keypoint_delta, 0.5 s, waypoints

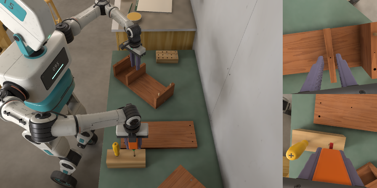R -44 1008 498, 0 100 1, 100 0 0, 42. L -46 1047 1051, 0 100 -2, -72 1 70, 32. Base. Camera 1180, -1 78 62, 100 1 0

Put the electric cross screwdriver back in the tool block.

R500513500509500500490501500 L500500500 B500500500
